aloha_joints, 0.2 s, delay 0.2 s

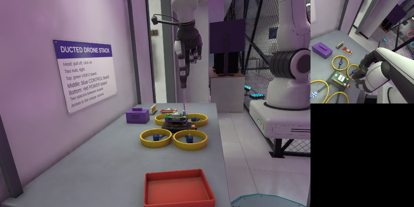R joints -26 1 108 -66 105 88, 490 71 1141, 2 2 -100, 3 -100 -2, 46, tips 22 33 177, 34 100 178, 9 100 178, -14 57 94, -31 55 85. Torso joints 562. Base. Camera 383 887 1215, 28 -93 -25, -96 -27 -8
[-0.460, 0.021, 1.892, -1.151, 1.835, 1.540, 0.34, 0.022, 0.033, 0.177, 0.034, 0.100, 0.178, 0.009, 0.100, 0.178, -0.014, 0.057, 0.094, -0.031, 0.055, 0.085, 0.562, 0.000, 0.000, 0.000]

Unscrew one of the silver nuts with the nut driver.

[-0.325, 0.282, 1.576, -1.147, 2.377, 1.807, 0.34, 0.022, 0.033, 0.177, 0.034, 0.101, 0.178, 0.009, 0.100, 0.178, -0.014, 0.057, 0.093, -0.030, 0.055, 0.085, 0.562, 0.000, 0.000, 0.000]
